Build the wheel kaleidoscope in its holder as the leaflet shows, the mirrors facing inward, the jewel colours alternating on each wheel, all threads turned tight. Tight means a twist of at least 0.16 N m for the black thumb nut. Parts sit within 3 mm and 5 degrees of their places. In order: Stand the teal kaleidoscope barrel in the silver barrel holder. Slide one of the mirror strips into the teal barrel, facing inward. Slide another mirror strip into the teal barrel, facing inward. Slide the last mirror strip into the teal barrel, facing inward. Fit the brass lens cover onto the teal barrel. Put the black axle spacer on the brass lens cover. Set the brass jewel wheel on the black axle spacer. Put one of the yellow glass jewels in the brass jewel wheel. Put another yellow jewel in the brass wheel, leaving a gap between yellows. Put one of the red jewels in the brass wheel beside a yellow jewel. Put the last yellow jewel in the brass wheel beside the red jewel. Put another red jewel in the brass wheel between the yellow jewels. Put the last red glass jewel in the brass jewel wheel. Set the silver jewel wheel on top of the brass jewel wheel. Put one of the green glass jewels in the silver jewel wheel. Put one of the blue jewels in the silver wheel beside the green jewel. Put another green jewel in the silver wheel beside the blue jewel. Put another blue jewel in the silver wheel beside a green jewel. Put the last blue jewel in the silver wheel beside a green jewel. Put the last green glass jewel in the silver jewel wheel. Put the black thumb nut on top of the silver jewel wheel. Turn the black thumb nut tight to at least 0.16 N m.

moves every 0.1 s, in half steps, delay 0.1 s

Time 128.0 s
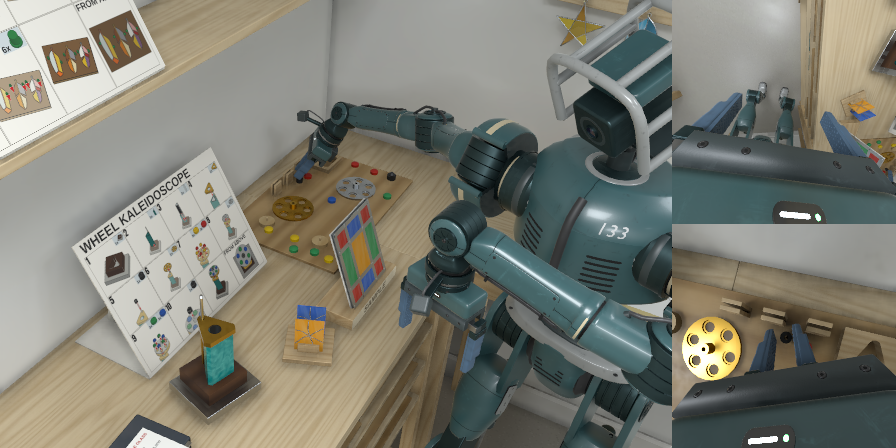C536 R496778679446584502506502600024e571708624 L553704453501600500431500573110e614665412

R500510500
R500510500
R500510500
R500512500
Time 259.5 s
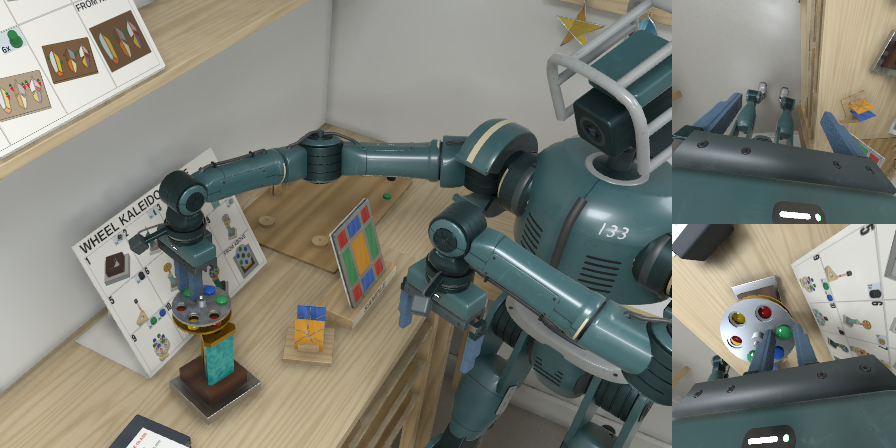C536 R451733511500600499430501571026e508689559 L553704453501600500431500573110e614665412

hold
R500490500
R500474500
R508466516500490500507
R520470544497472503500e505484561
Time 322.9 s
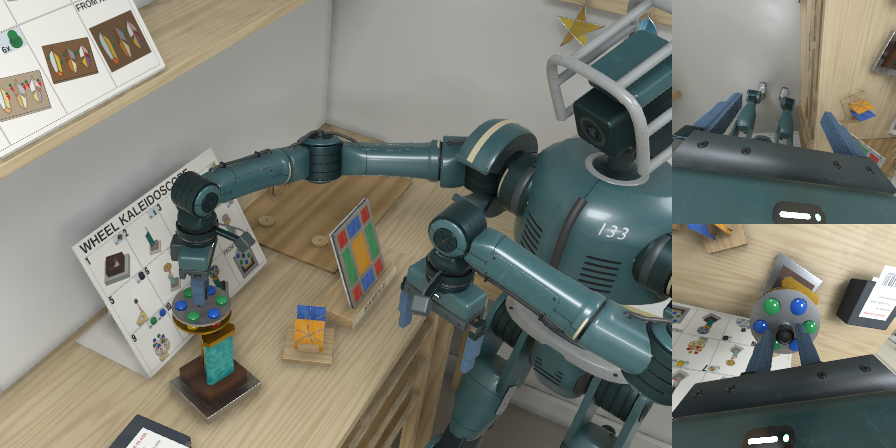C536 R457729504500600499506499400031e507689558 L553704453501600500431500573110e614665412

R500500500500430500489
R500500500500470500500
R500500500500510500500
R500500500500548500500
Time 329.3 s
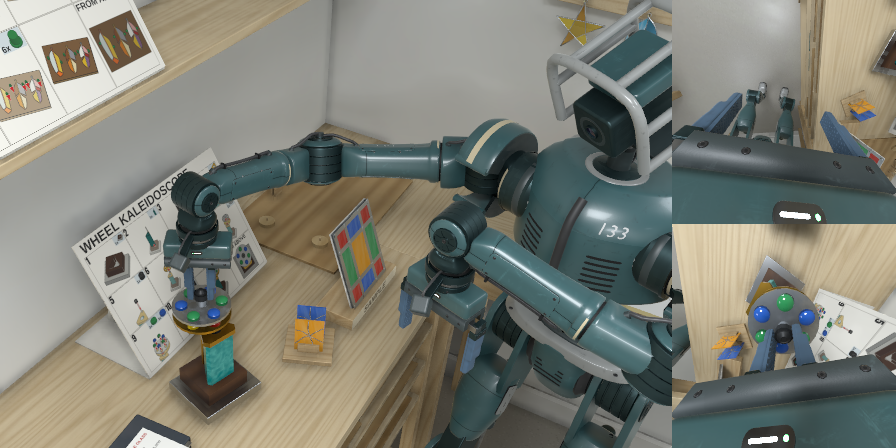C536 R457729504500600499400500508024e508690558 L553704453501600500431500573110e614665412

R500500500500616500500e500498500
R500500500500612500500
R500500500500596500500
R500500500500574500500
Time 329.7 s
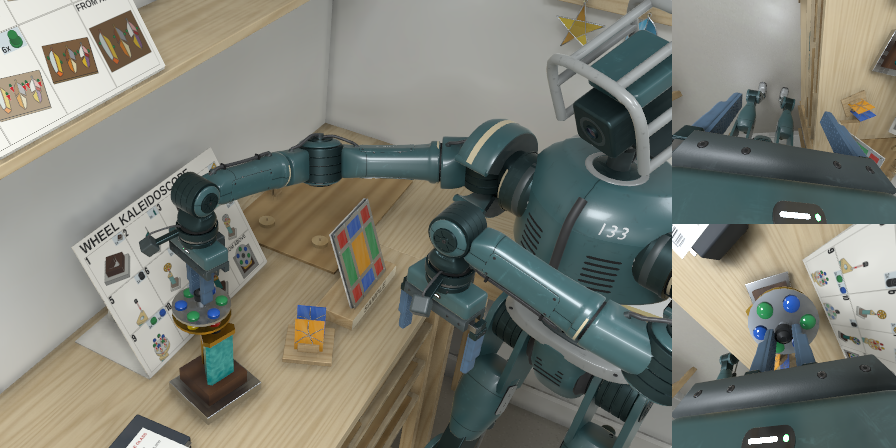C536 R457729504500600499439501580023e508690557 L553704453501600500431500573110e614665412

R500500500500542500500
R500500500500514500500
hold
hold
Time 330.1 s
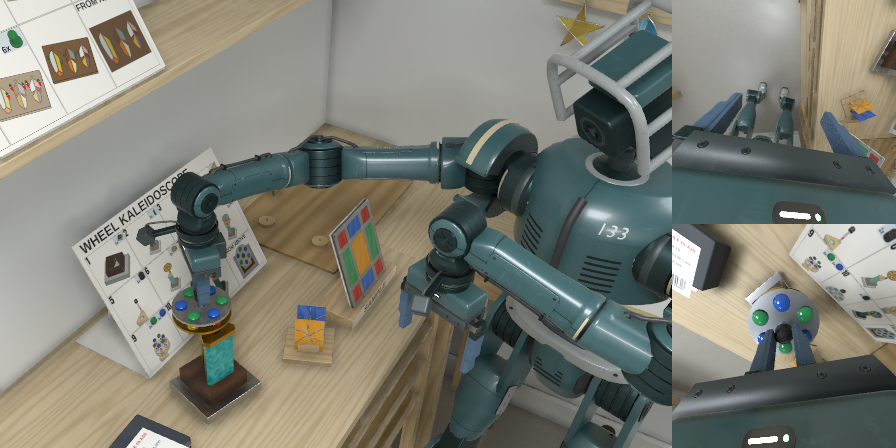C536 R457730504500600499462501593023e508691557 L553704453501600500431500573110e614665412

R500500502500516500490
R500500502500534500500
R500500500500540500500
R500500500500540500500
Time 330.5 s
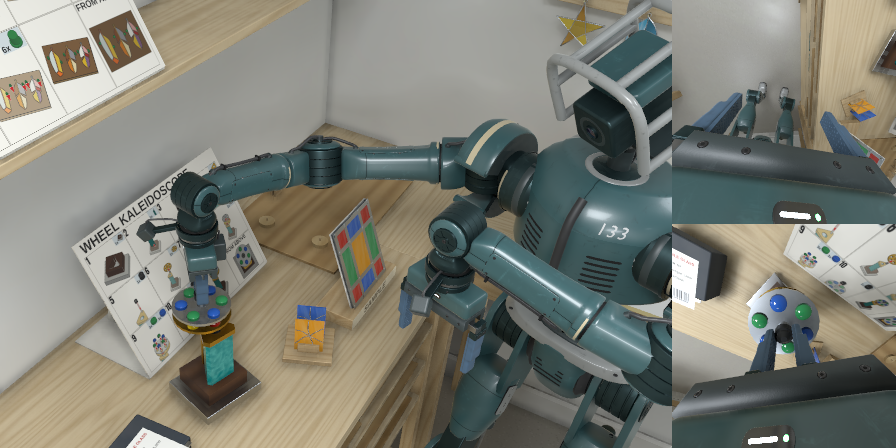C536 R457730504500600499478501598023e508691557 L553704453501600500431500573110e614665412

R500500500500538500500
R500500500500538502500
R500500500500538502500
R498500501500538500500
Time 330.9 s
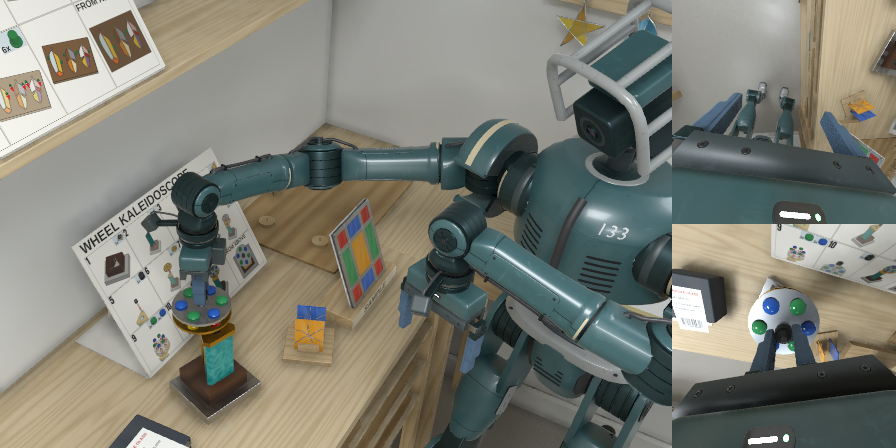C536 R457730504500600499507501600023e508692557 L553704453501600500431500573110e614665412

R498500501500540500500e500492502
R500500500500540500500
R500500500500538500500
R500500500500538500500
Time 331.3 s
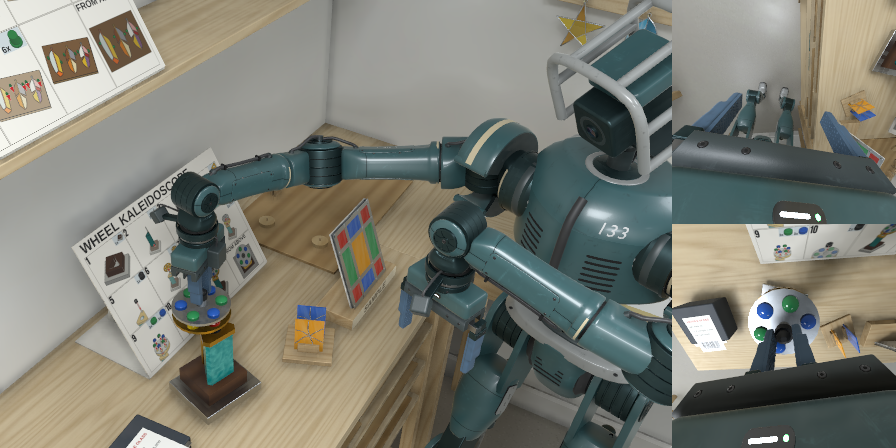C536 R457730504500600499537501593023e508692557 L553704453501600500431500573110e614665412

R500500500500540500500
R500500500500538500500
R500500500500538500500
R500500500500538500500
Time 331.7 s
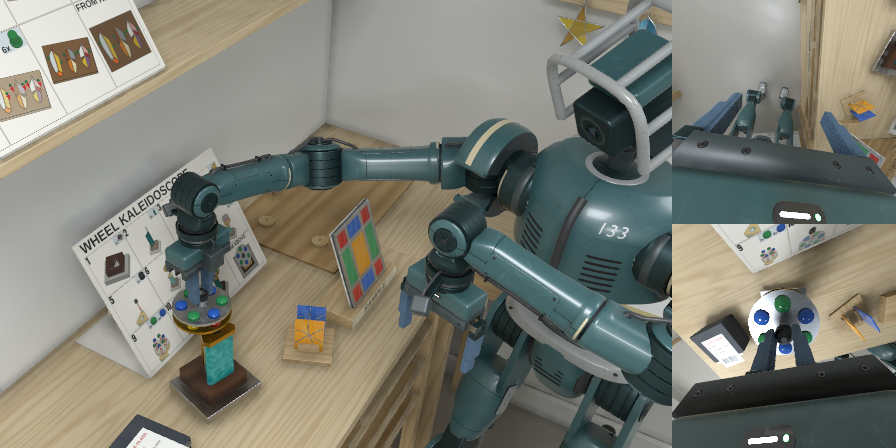C536 R457730504500600499562501579022e508692557 L553704453501600500431500573110e614665412

R500500500500486500500
hold
hold
hold
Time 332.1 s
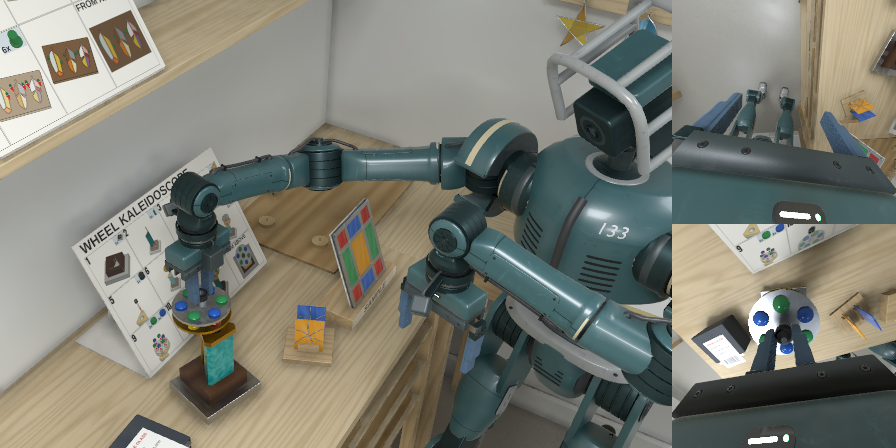C536 R457730504500600499560501580022e508692557 L553704453501600500431500573110e614665412

hold
R500500500500514500500
R500500500500526500500
R500500500500520500500
hold
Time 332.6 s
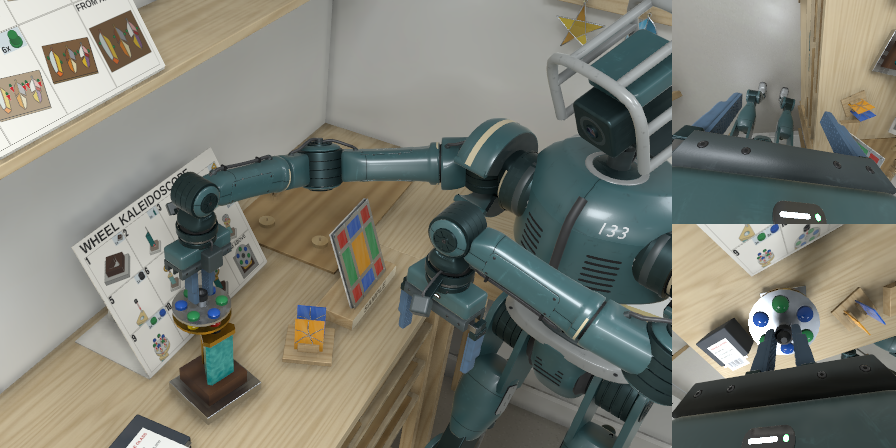C536 R457730504500600499568501574022e508693557 L553704453501600500431500573110e614665412

hold
R500500500500502500514
hold
hold
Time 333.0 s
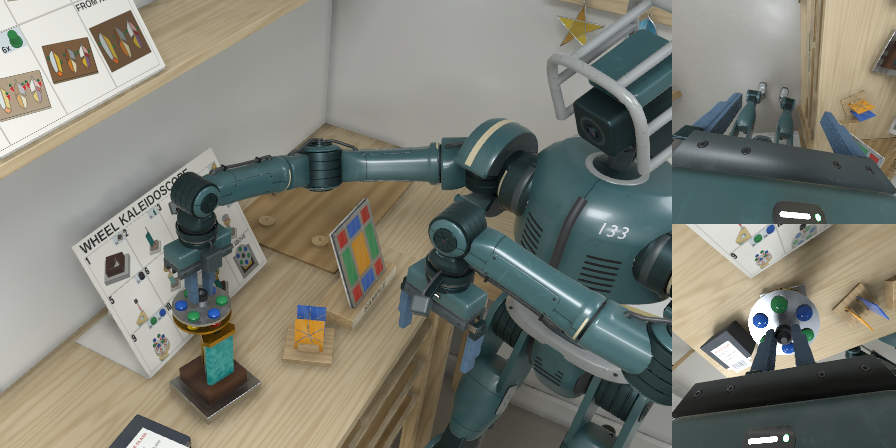C536 R457730504500600499570501572024e508693557 L553704453501600500431500573110e614665412

hold
hold
hold
R500498500
R500486500
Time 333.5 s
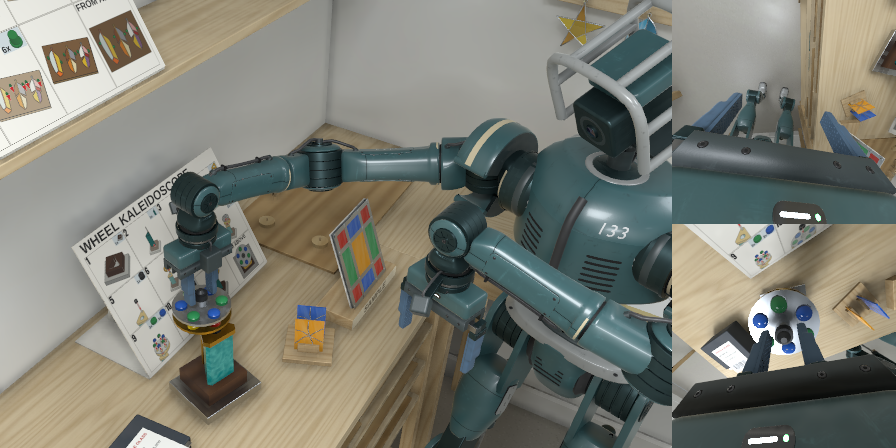C536 R457730504500600499570501571036e508693557 L553704453501600500431500573110e614665412

R502472500500502500523
R510452502
R519438507
R537442515e501470535
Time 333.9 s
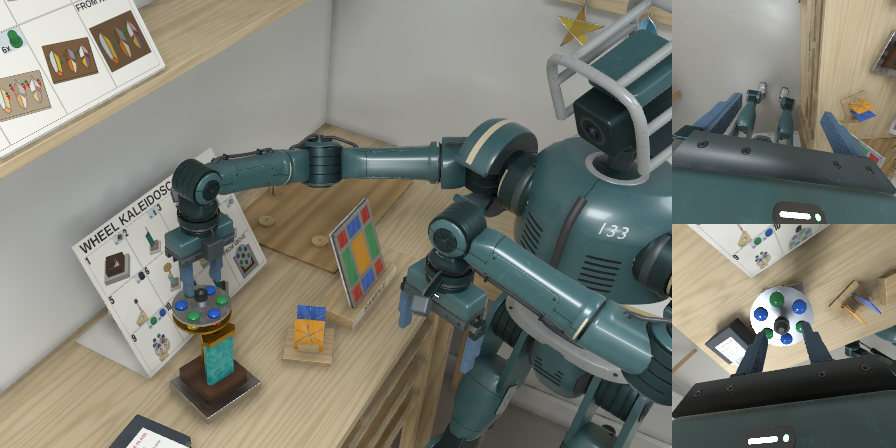C536 R458722505500600499571501571052e507691556 L553704453501600500431501573110e614665412

R554456522e506472557
R556470522e507474555
R549478518e507478545
R536486513e506488532
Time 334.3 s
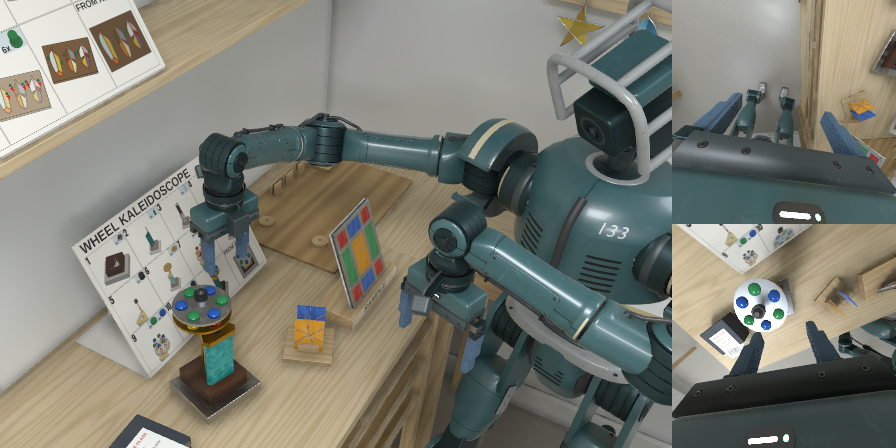C536 R469713509500600499571501571059e508685566 L553704453501600500431501573110e614665412

R521492507e504494516
R509496504e502498507
Re501498502
hold
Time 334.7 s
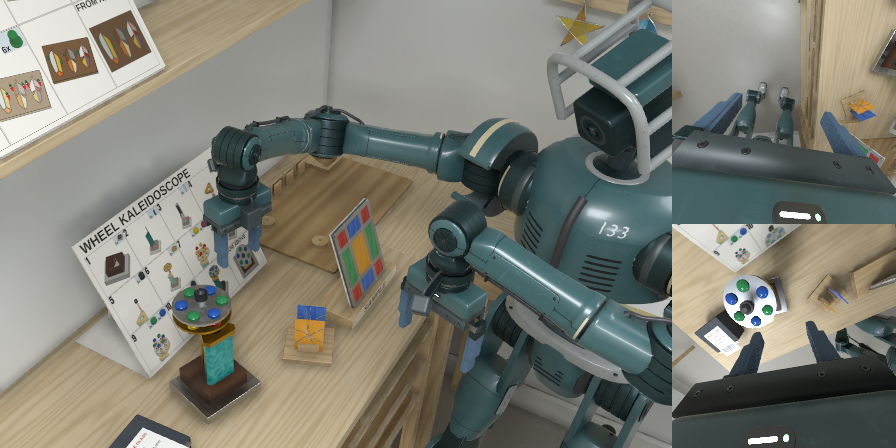C536 R473711511500600499571501571059e509683570 L553704453501600500431500573110e614665412

hold
hold
hold
hold
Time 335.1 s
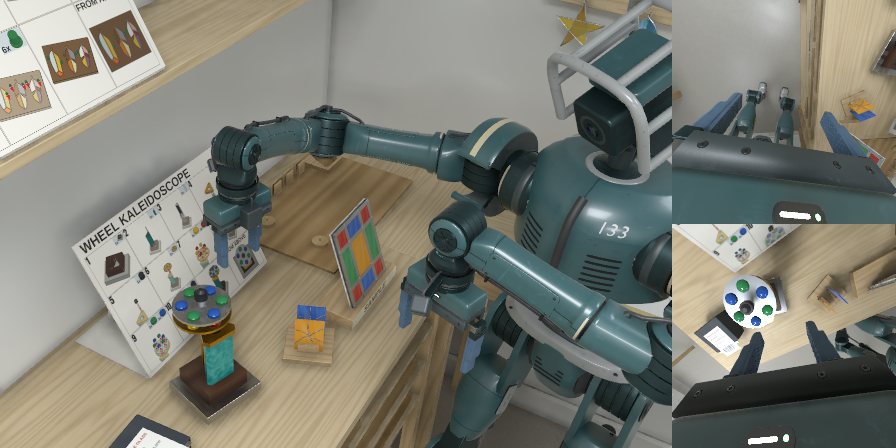C536 R473711511500600499571501571059e509683571 L553704453501600500431500573110e614665412

hold
hold
hold
hold
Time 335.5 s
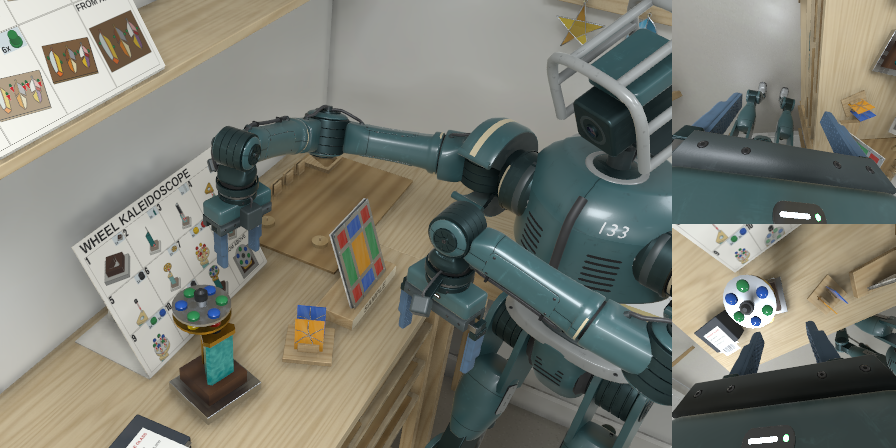C536 R473711511500600499571501571059e509683570 L553704453501600500431500573110e614665412

done
